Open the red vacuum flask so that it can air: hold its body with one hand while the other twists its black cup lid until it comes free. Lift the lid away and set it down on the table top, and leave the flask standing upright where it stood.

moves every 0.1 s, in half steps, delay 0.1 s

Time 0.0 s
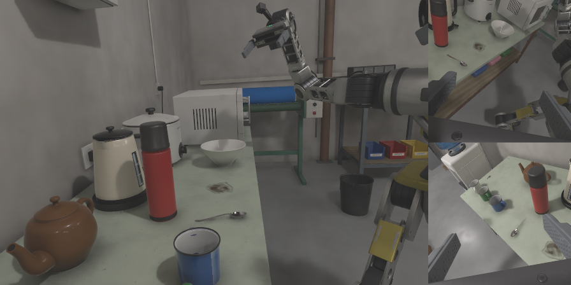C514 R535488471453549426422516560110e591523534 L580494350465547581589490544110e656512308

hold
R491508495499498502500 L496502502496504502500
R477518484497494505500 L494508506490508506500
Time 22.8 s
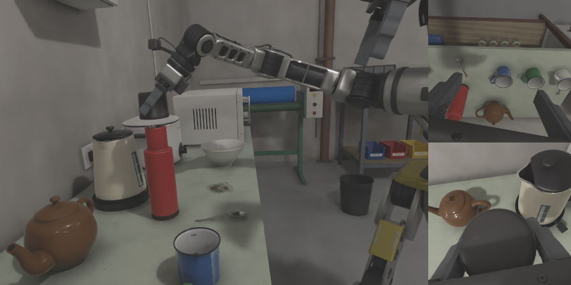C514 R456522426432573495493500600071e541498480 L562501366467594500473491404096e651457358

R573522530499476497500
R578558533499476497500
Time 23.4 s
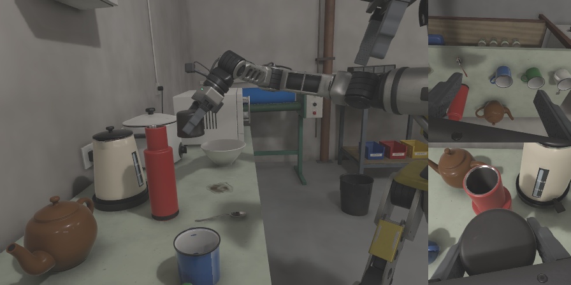C514 R478545435435574479469500595071e550514507 L562501366467594500473491404096e651457358

R531622511500486500500
R523624508500488500500
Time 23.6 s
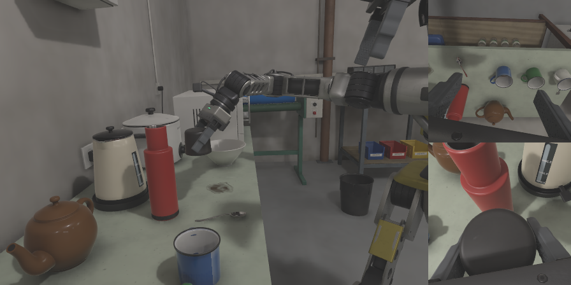C514 R481558436437573476464500593071e553519511 L562501366467594500473491404096e651457358

R515622506500490500500
R510614503500492500500
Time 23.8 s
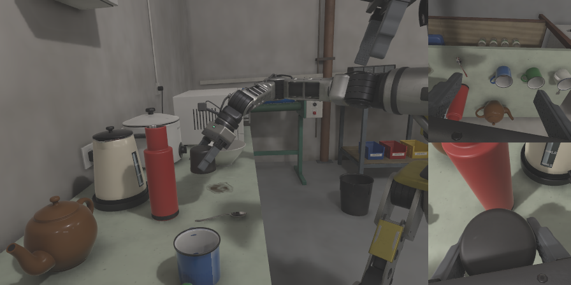C514 R483572436437573473461500592071e554521512 L562501366467594500473491404096e651457358

R505602503500494500500
R503578499500496500500
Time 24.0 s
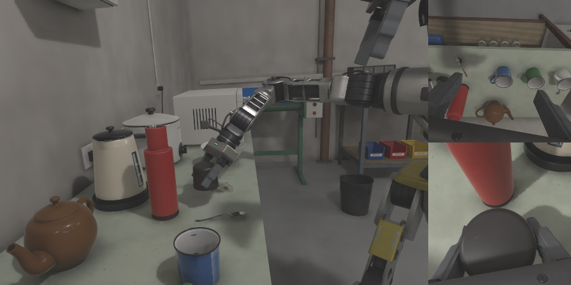C514 R483583437438573472459500591071e553522511 L562501366467594500473491404096e651457358

R501554498
R500536500
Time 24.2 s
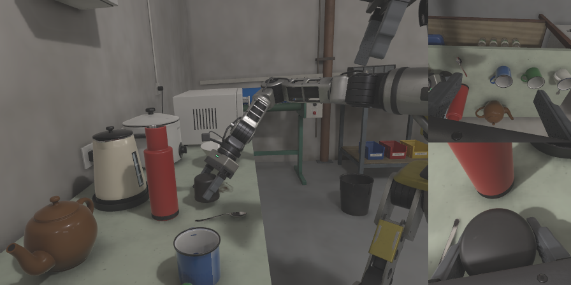C514 R483590437438573471458500591071e552523510 L562501366467594500473491404096e651457358

R501526503
R502514501
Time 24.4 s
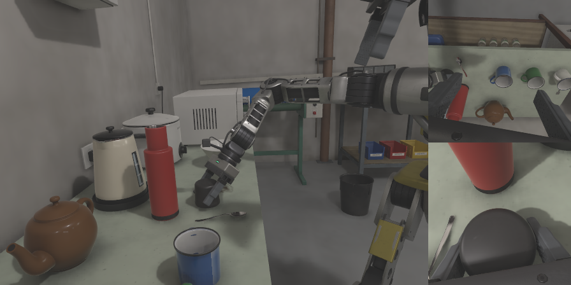C514 R483593437438573472458500591071e551523509 L562501366467594500473491404096e651457358

hold
hold
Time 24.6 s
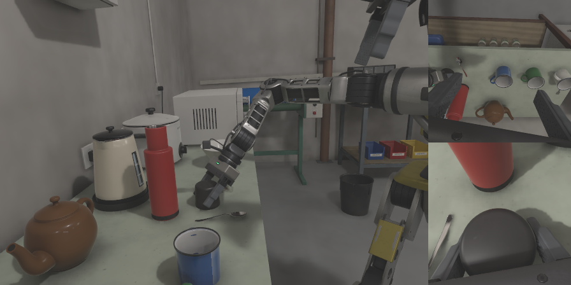C514 R484593437438573471458500591071e551523509 L562501366467594500473491404096e651457358

R500500500500500500500
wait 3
R500500500500500500528
hold
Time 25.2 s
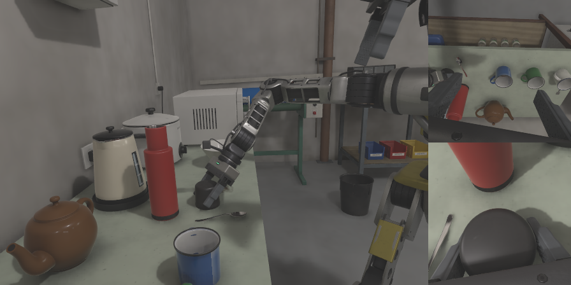C514 R484593437438573471458500591077e551523509 L562501366467594500473491404096e651457358

hold
hold
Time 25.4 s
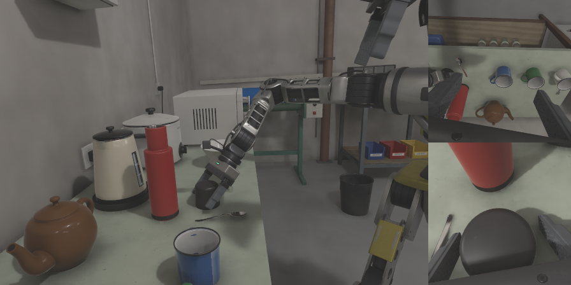C514 R484593437438573471458500591099e551523509 L562501366467594500473491404096e651457358

hold
R511488504
R525470512
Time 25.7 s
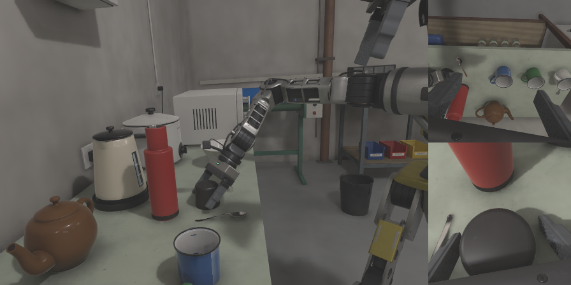C514 R484593437438573471458500591099e552523510 L562501366467594500473491404096e651457358

R544448520
R560430528
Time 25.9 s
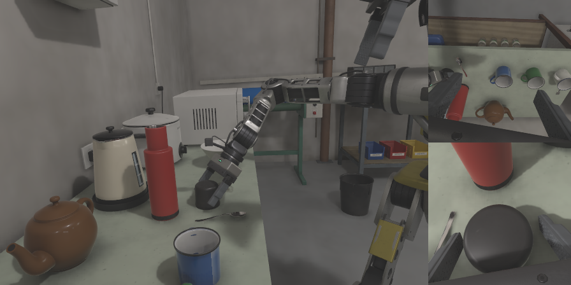C514 R487588439438573471458500591099e557524515 L562501366467594500473491404096e651457358

R565420531503500499500
R562418529504500498500
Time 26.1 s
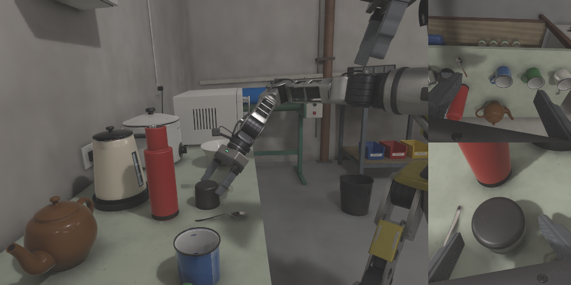C514 R495580442438573471458500591099e564525521 L562501366467594500473491404096e651457358

R549432519505502496500
R532452512
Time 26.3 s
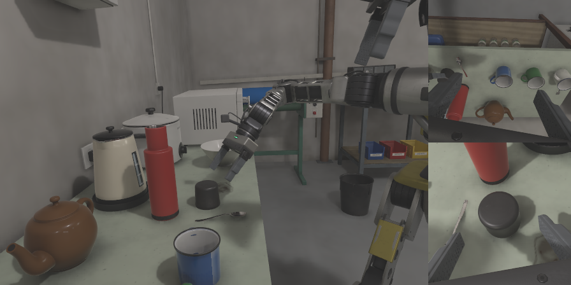C514 R501571445439574473458499591099e568526524 L562501366467594500473491404096e651457358

R517476507
R505492503
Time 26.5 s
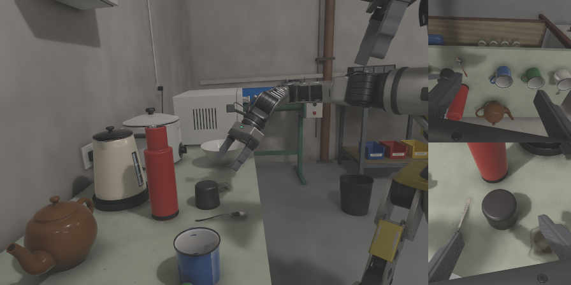C514 R504567446439575474459499591099e569527525 L562501366467594500473491404096e651457358

hold
hold
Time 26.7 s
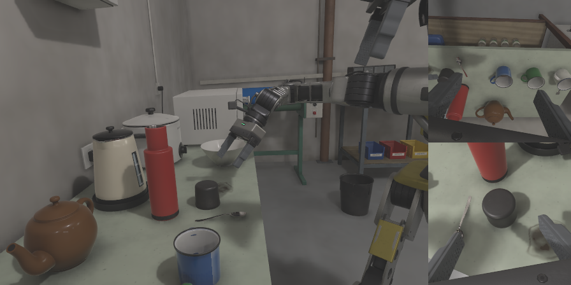C514 R504567446439575474459499591099e570527525 L562501366467594500473491404096e651457358

hold
hold
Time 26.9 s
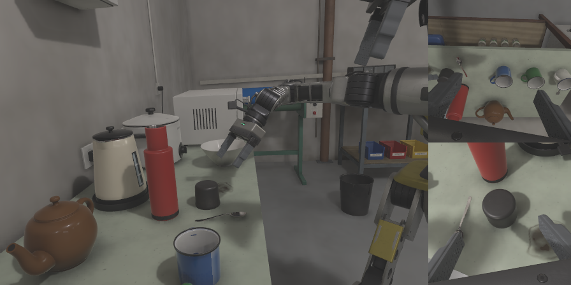C514 R504567446439575474459499591099e569527525 L562501366467594500473491404096e651457358

hold
hold
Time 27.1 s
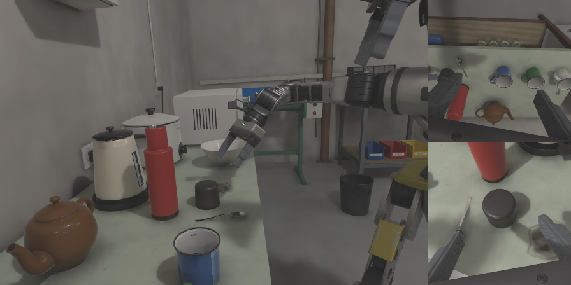C514 R504567446439575474459499591099e569527525 L562501366467594500473491404096e651457358

hold
hold
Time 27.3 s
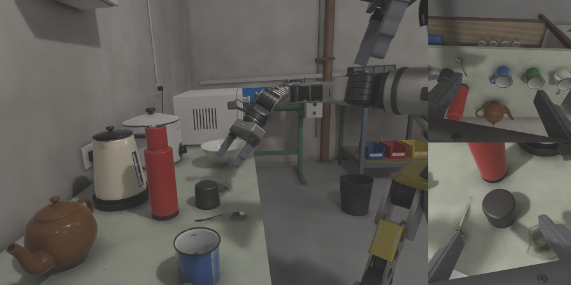C514 R504567446439575474459499591099e569527525 L562501366467594500473491404096e651457358

hold
hold
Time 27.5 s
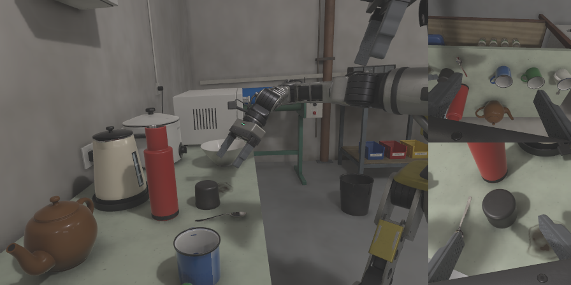C514 R504567446439575474459499591099e569527525 L562501366467594500473491404096e651457358

done
